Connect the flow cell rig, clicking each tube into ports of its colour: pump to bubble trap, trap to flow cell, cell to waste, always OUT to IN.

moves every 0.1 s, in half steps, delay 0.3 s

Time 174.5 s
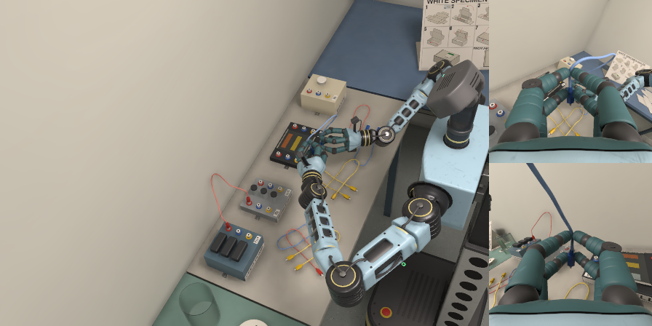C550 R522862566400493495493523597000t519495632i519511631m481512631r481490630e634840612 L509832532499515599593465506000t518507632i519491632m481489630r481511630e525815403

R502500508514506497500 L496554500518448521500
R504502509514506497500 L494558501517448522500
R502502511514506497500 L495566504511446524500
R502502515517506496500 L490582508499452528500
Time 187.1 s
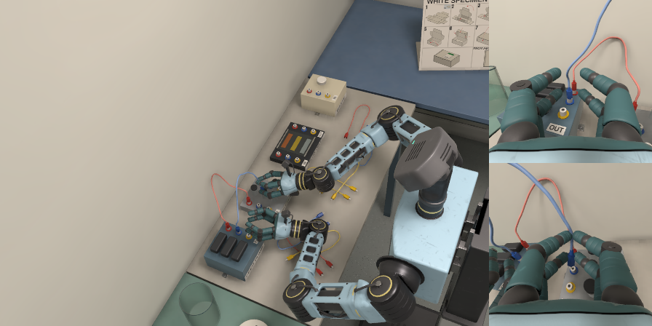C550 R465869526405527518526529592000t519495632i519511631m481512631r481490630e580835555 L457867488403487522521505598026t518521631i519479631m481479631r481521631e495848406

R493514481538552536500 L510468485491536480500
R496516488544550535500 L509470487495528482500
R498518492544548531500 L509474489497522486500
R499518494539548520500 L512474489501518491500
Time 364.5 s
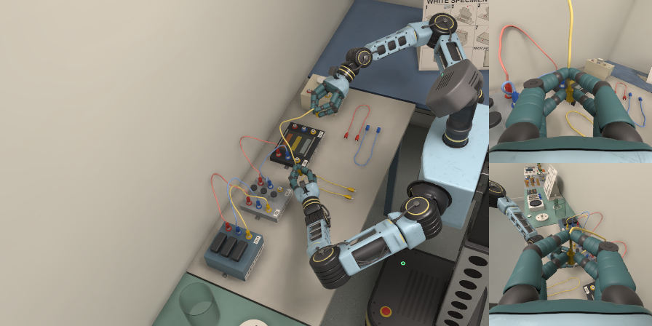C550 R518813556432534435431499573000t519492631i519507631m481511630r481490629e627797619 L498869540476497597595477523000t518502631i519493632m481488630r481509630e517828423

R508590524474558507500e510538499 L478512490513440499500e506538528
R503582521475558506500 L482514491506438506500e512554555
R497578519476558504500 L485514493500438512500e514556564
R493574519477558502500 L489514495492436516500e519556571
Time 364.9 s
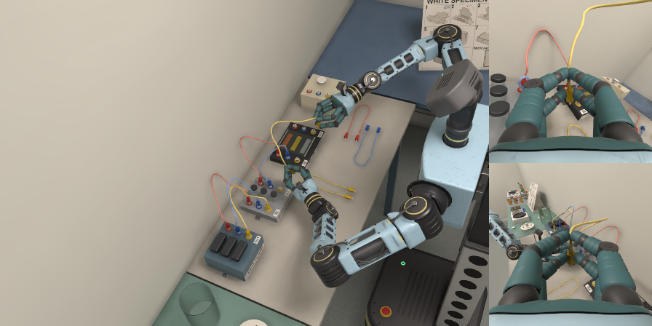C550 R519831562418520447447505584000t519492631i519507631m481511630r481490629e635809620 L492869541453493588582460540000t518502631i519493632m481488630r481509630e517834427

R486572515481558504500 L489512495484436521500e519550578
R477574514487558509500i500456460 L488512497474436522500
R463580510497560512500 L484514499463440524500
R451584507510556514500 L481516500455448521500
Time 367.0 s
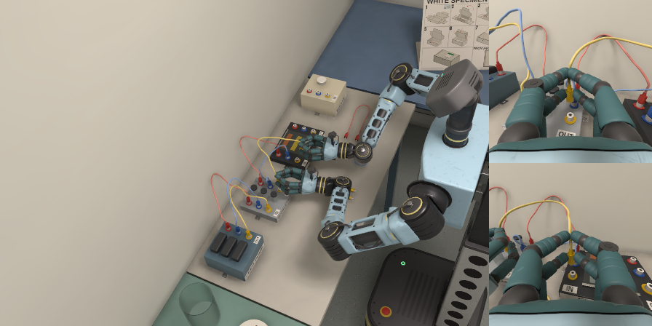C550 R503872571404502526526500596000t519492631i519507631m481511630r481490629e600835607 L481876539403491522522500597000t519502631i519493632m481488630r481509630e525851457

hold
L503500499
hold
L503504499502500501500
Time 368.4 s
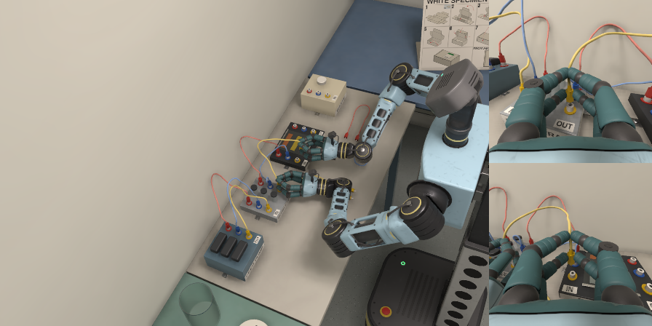C550 R503872571404502526526500596000t519492631i519507631m481511630r481490629e600835607 L481882539402491519519500598000t519502631i519493632m481488630r481509630e528853460

L506504502497500482500
L506506502498500485500
L506508502
L507514500
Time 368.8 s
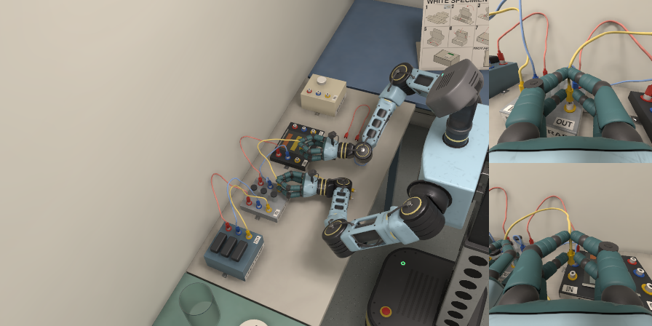C550 R503872571404502526526500596000t519492631i519507631m481511630r481490629e600835607 L481883539402493519519500598000t519502631i519493632m481488630r481509630e528853459

L507522500
L507526500
L506530502t500468475
L502524501
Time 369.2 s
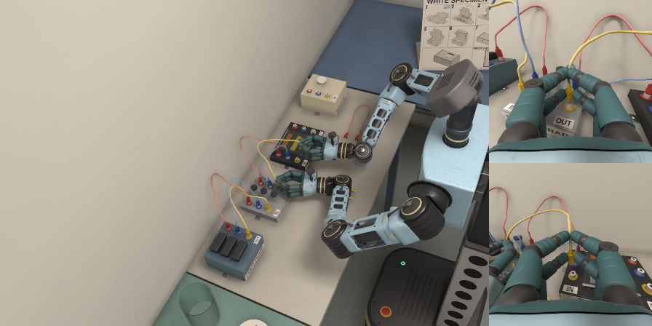C550 R503872570404502526526500597000t519492631i519507631m481511630r481490629e600835607 L481883539402500519519500598000t519502631i519492632m481488630r481509630e527853459

L502518501
hold
hold
hold
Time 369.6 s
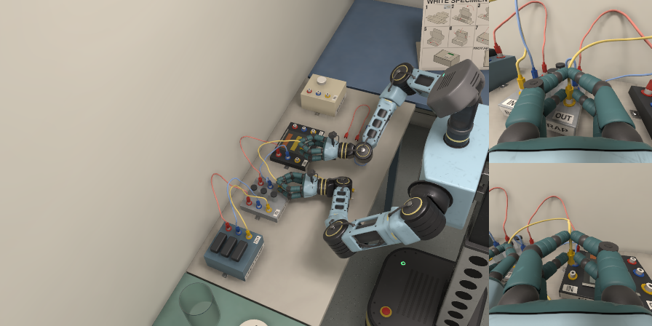C550 R504872570404502526526500596000t519492631i519507631m481511630r481490629e600835607 L481885539402500519519500598000t519502631i519493632m481488630r481509630e528854460

L503508499
L503500499
L503496499
L503494499
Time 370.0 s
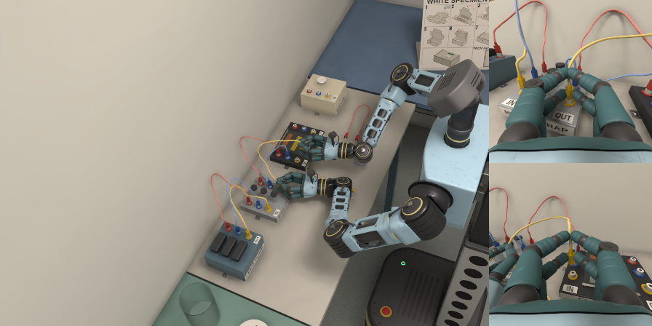C550 R503872570404502526526500596000t519492631i519507631m481511630r481490629e600835607 L481885539402500519519500598000t519502631i519493632m481488630r481509630e528854460

R501498498
hold
hold
hold
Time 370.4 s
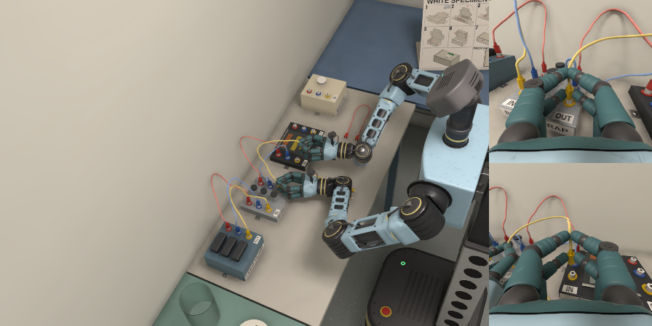C550 R503872571404502526526500596000t519492631i519507631m481511630r481490629e600835607 L481885539402501519519500598000t519502631i519493632m481488630r481509630e528854459

hold
Lt500472478i500542463m500539470r500462470
Lt500487490i500526482m500525486r500477486
Lt500507498i500501496m500504498r500499498
Lt500514500i500490499m500496501r500507501
Lt500514501i500488500m500496501r500508501
Lt499512501i500490501m500496501r500507501
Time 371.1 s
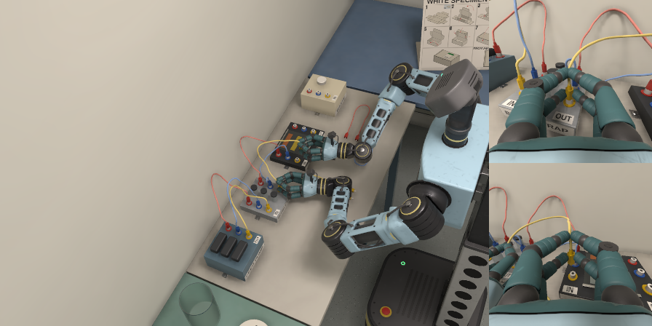C550 R503872571404502526526500596000t519492631i519507631m481511630r481490629e600835607 L481885539402501519519500598000t519503631i519493632m481488630r481509630e528854459

Lt500504500i500496500r500503500
Lt500499500i500499500m500499500
R497502501 L512496496r500499500
R491504504500502500500 L533488493
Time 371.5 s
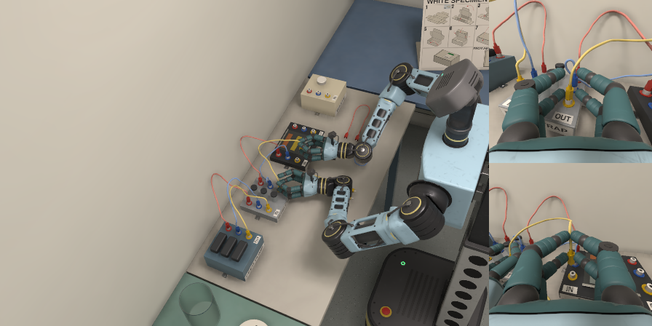C550 R503872571404502526526500596000t519492631i519507631m481511630r481490629e600835607 L482884539402501519519500598018t519518631i519484631m481484631r481516631e528853459

R484510506500506500500 L553480484500508500500t500503500i500496500m500497499r500504500
R479516508500510500500 L565474473500522500500m500496500r500504500
R480522506500510500500 L564472463500534500500t500503500m500497500
R486526503500508500500 L558470454500542500500
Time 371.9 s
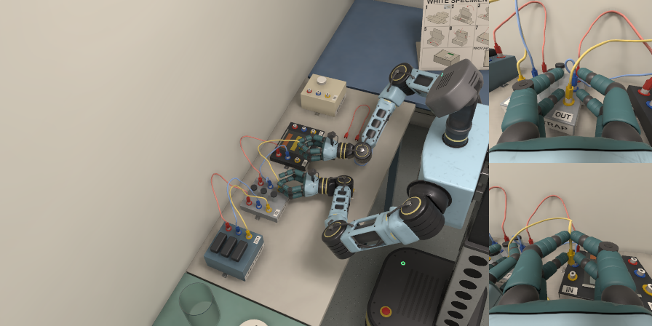C550 R502873571404502526526500596000t519492631i519507631m481511630r481490629e600835607 L484884539402501519519500598018t519517631i519483631m481483631r481517631e528854458

R493524500 L547474456500536500500
R497516501 L532480468500526500500
R500508500 L521488482
hold
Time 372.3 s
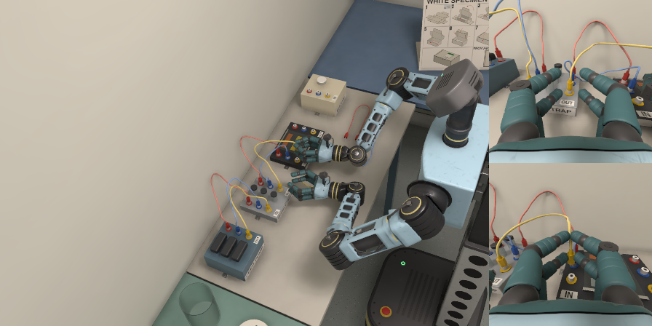C550 R499875572405502531531500595000t519492631i519507631m481511630r481490629e597838604 L493880535405502532532500595025t519520631i519479631m481480631r481521631e524851447

R503502499
hold
hold
hold
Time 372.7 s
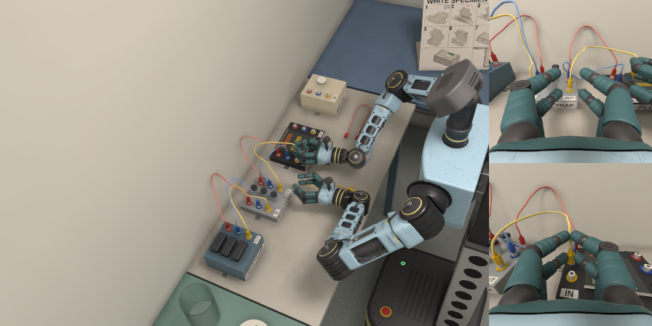C550 R498878573405502532532500595000t519492631i519507631m481511630r481490629e596839603 L498877530411502545545500589026t519521631i519479631m481480631r481521631e522848439

hold
hold
R502508501
R502516501500502500500
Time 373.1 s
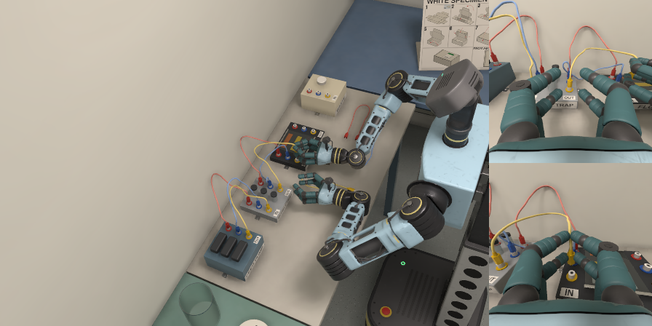C550 R499879572405502532532500595000t519492631i519507631m481511630r481490629e596839603 L498877530411502545545500589026t519521631i519479631m481480631r481521631e522848439

R502520501
R503520499
R503516499
R503514499
R501514498
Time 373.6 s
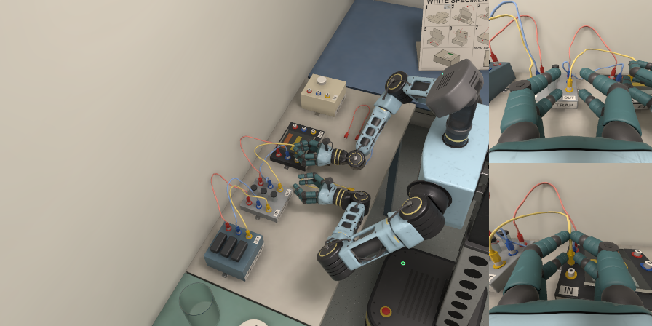C550 R499881573406502533533500594000t519492631i519507631m481511630r481490629e596840602 L498877530411502545545500589026t519521631i519479631m481480631r481521631e522848439

R501514498
R502518501m500460468
R503522499
R503528499
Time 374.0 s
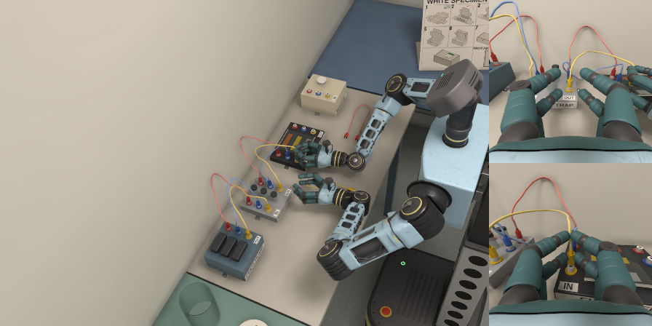C550 R499883573406502533533500594000t519492631i519507631m481511630r481490629e596842601 L498877530411502545545500589026t519521631i519479631m481480631r481521631e522848439

R502530501
R502526501e494506491
hold
hold
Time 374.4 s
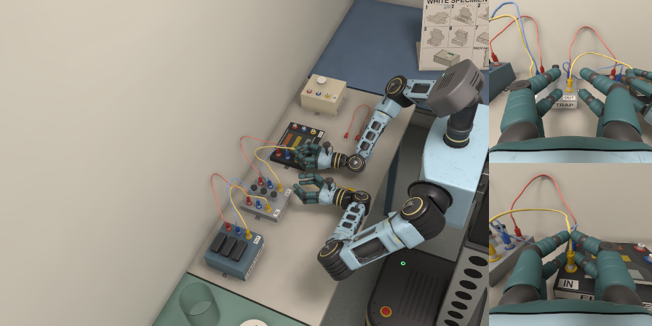C550 R499885573406501533533500594000t519492631i519507631m481511629r481490629e596843600 L499877530411502545545500589026t519521631i519479631m481480631r481521631e522848439

hold
hold
R503508499
R503500499
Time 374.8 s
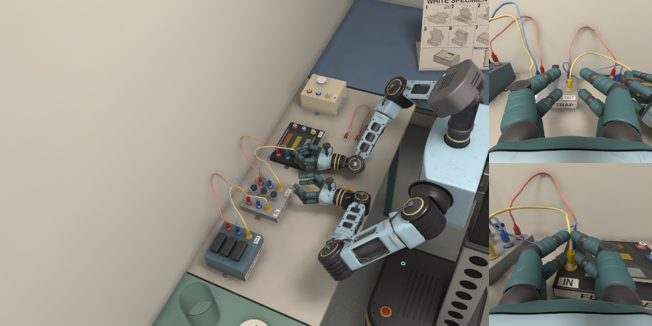C550 R498886573406500533533500594000t519492631i519507631m481511629r481490629e595843599 L499877530411502545545500589026t519521631i519479631m481480631r481521631e522848439

R503496499
R503494499
hold
hold
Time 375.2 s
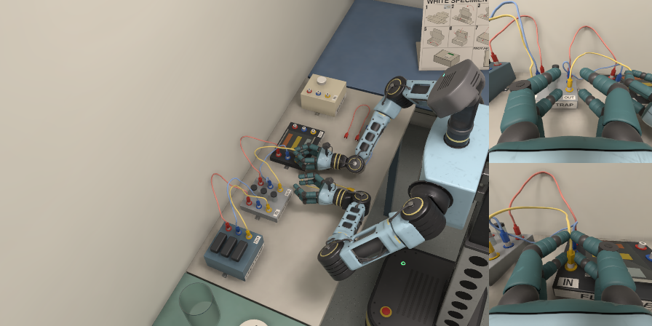C550 R498886573406501533533500594000t519492631i519507631m481511629r481490629e595843599 L498877530411502545545500589026t519521631i519479631m481480631r481521631e522848439

hold
hold
hold
Rt500529480i500459465m500463472r500536473
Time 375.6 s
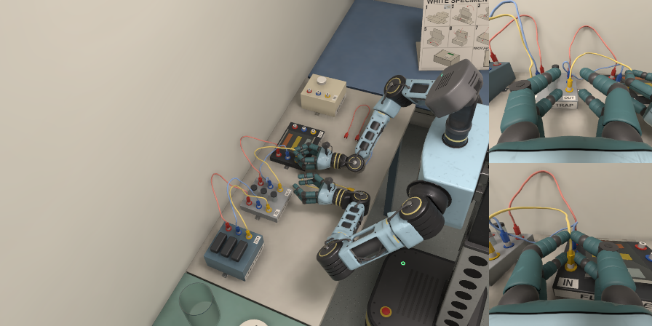C550 R498886573406502533533500594000t519492631i519507631m481511629r481490629e595842600 L498877530411502545545500589026t519521631i519479631m481480631r481521631e522848439

Rt500515491i500475484m500477487r500522488
Rt500498498i500500497m500497499r500502499
Rt500492501i500509500m500506502r500494502
Rt500491501i500510500m500506502r500493502
Ri500510501m500505501r500494502
Rt500498500i500504500m500502500r500497501
Rr500499500
R508496498i500499500r500501500 L503498495500508500500
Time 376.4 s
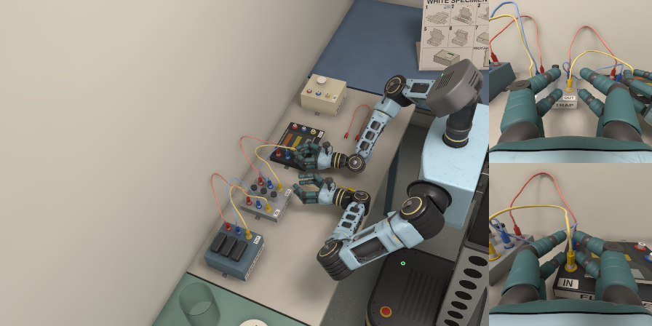C550 R499886573406502533533500594012t519485631i519513631m481515631r481485630e595842600 L498877530411502545545500589026t519521631i519479631m481480631r481521631e522848439

R520492494 L508496488499520497500
R530488491498500499500 L511494483496536491500e481450436
R535488489497500498500 L513492480495552485500
R533488493489500495500 L510492480493560481500
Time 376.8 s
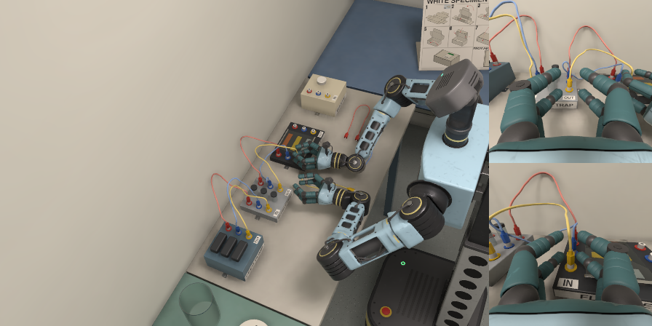C550 R499886573406502533533500594019t519483631i519517631m481517631r481482631e595842600 L498877530411502546546500589026t519521631i519479631m481480631r481521631e522848438

R532488502479502489500 L510494480490562479500
R528490508469502485500 L509494482489560476500
R528492516462504481500 L510492485487556475500
R526494519459504479500 L509492487486554474500
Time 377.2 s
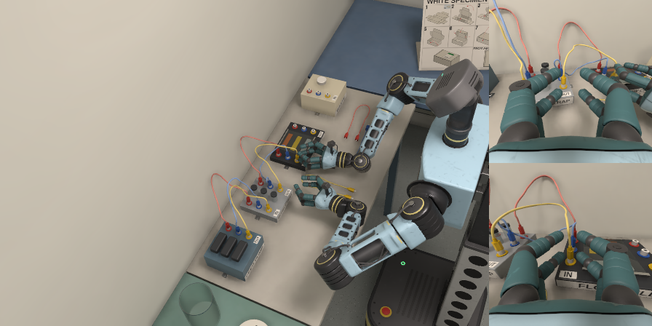C550 R504884572406504533533502594018t519483631i519517631m481517631r481483631e598841603 L500876528426509567567498574026t519521631i519479631m481479631r481521631e520838425

R524494522459506479500 L508492488486552474500
R522494526456508479500 L506490494483550475500
R521496527456510479500 L502488501482550477500
R521498530454514480500t500496500i500504500m500504500r500496500 L498486511478550479500
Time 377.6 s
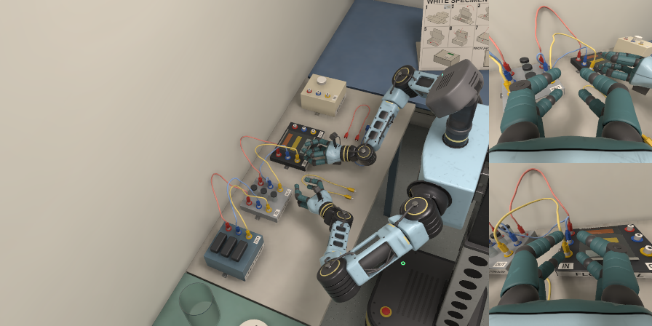C550 R508883573407518533535515592018t519483631i519517631m481517631r481483631e604838608 L502876526450520584585492552026t519521631i519479631m481479631r481521631e522827412

R522500533452516479500 L494488517475550484500
R525500532449520479500 L492486523467552488500
R529500528445526479500 L492486528461556494500
R535500520440532478500 L491486532455558500500
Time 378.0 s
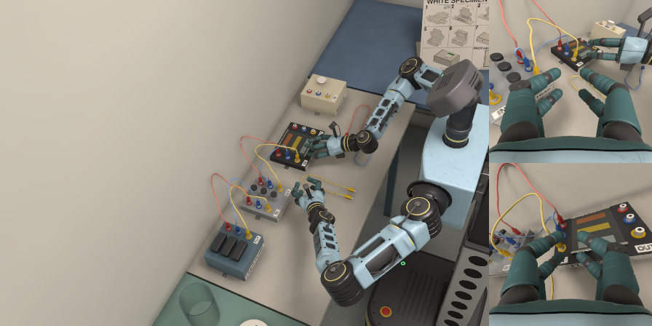C550 R511883577412537530543533584018t519483631i519517631m481517631r481483631e610833612 L503875526481534592595483526026t519521631i519479631m481479631r481521631e523821408

R541500507436536478500 L493486533451556507500
R543498492437540476500 L495486537449552517500
R543496477441544474500 L495488537451548528500
R540494464448550469500e472488496 L498488537463542540500
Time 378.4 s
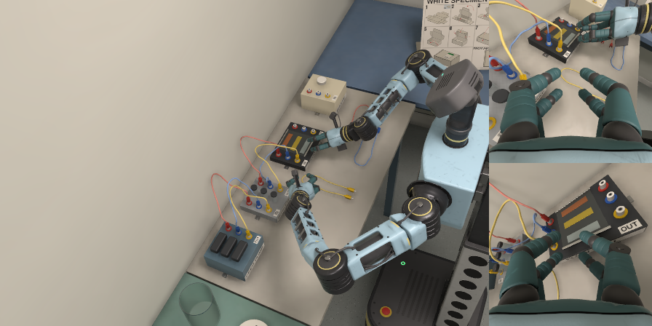C550 R516884583421556526557550565026t519479631i519521631m481521631r481480631e615829616 L502873530511551585598479500026t519521631i519479631m481479631r481521631e517818417

R537492453457556463500 L496488536476538549500
R536490440469558456500 L495486535491534556500
R537488431480558449500 L495486535503532559500
R537488427484554443500 L494486536504532557500
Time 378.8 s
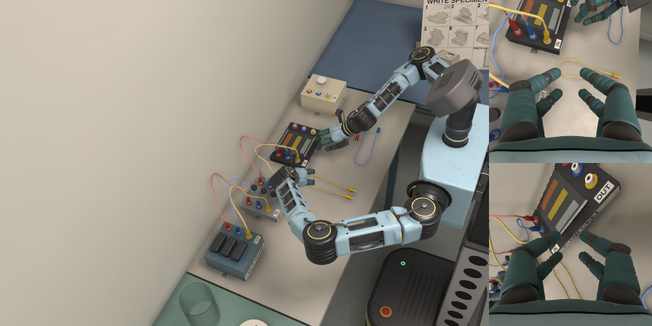C550 R523884581436574519576558529026t519479631i519521631m481521631r481479631e616827616 L501872536527574561596486475026t519521631i519479631m481479631r481521631e511810434

R538492425482550443500 L491488540492530550500
R532502435474544448500 L491490544471522538500
R524518456467534455500 L490494546448508526500
R515528476469522466500 L489494543438490512500
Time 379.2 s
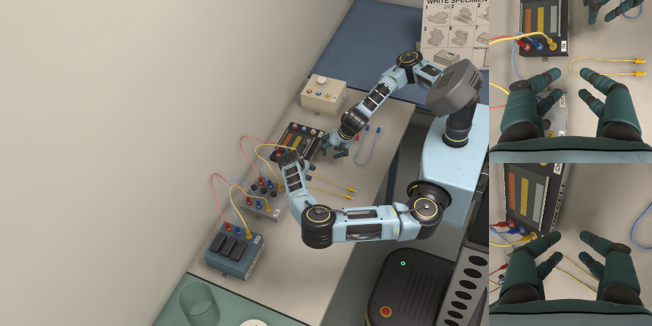C550 R530883570468592521593535487026t519479631i519521631m481521631r481479631e603827612 L500870543511585552587518454026t519521631i519479631m481479631r481521631e510804441

R509526489480512480500 L488494537439470499500
R505518496 L491494530449460491500
R502508497497502498500 L493496519465458487500
L496496510479468489500
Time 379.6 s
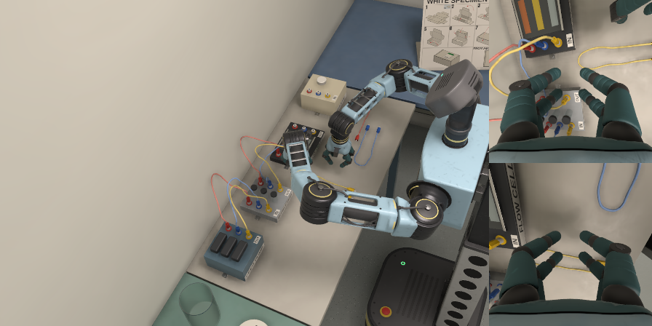C550 R535885561498600509593505463026t519479631i519521631m481521631r481479631e595830606 L497869550499595530579519442026t519521631i519479631m481479631r481521631e512798460

L499498502490480494500
L500498500
hold
hold
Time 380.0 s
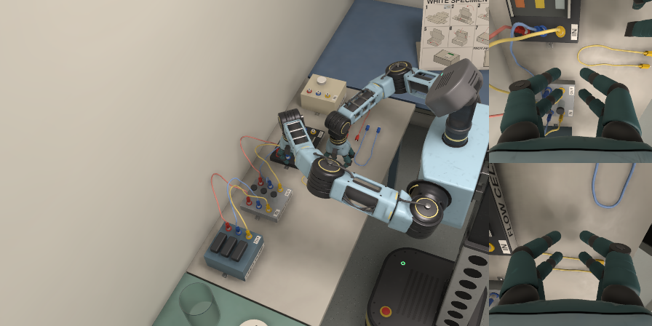C550 R536887561502600504592499461026t519479631i519521631m481521631r481479631e595831605 L495869553501600506591502458026t519521631i519479631m481479631r481521631e519800478

hold
hold
B500493500
B499481500
R505500503 B499468500
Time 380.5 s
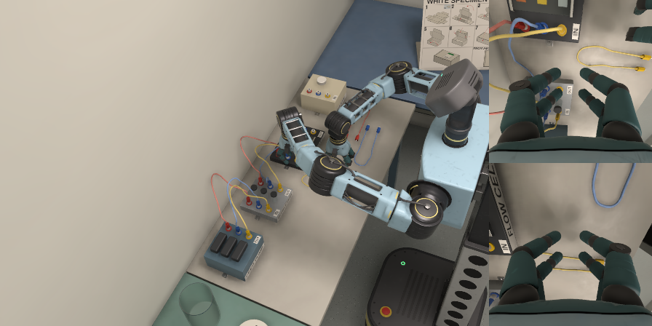C550 R536887561502600504592500461026t519479631i519521631m481521631r481479631e595831606 L495869554502600504593500462026t519521631i519479631m481479631r481521631e520801480

B499457500
B499449500
B498445500
B498445500
